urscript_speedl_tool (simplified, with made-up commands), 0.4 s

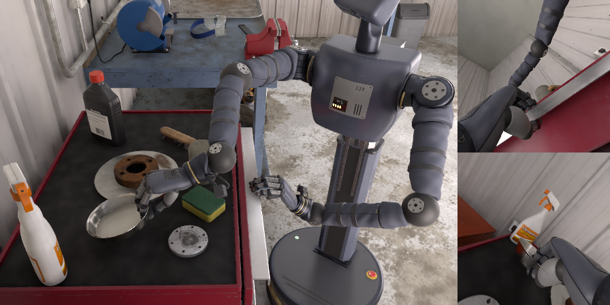R -193 676 700, -48 87 -14, -83 -49 -25, 0, tips 15 40 123, 20 55 125, 3 51 125, -12 53 122, -28 59 109. L 77 805 945, -100 4 -2, 4 100 -1, 13, tips 16 -33 123, 22 -61 125, 4 -61 124, -11 -61 121, -27 -60 109. Camera 877, 0 58 82, 100 0 0

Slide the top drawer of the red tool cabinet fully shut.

right: speedl(in_tool([-0.003, -0.025, 0.125, -0.09, 0.01, -0.04]), a=5)
right: rq_move(255)
right: set_thumb([0.000, 0.000, 0.000])
right: set_index([0.000, 0.000, 0.000])
right: set_middle([0.000, 0.000, 0.000])
right: set_ring([0.000, 0.000, 0.000])
right: set_little([0.000, 0.000, 0.000])
left: speedl(in_tool([-0.001, -0.003, 0.053, 0.00, 0.00, 0.00]), a=5)
left: rq_move(255)
left: set_thumb([0.000, 0.000, 0.000])
left: set_index([0.000, 0.000, 0.000])
left: set_middle([0.000, 0.000, 0.000])
left: set_ring([0.000, 0.000, 0.000])
left: set_little([0.000, 0.000, 0.000])
